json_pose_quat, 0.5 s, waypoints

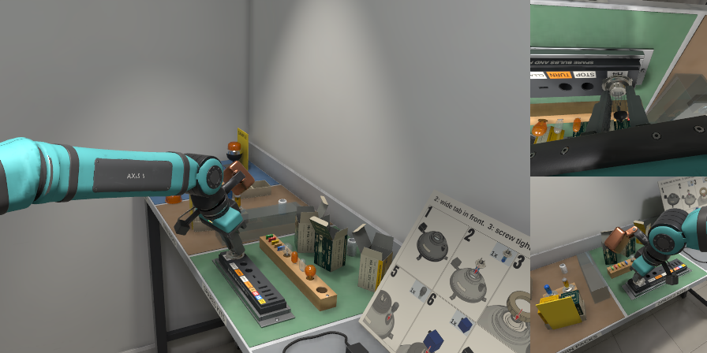R 489 326 58, 38 20 -90, -46 89 0, 22. Camera 287 -698 636, 24 90 -36, 97 -25 2
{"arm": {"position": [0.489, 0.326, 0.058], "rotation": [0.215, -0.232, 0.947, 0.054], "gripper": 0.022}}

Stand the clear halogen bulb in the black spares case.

{"arm": {"position": [0.488, 0.326, 0.055], "gripper": 0.037}}
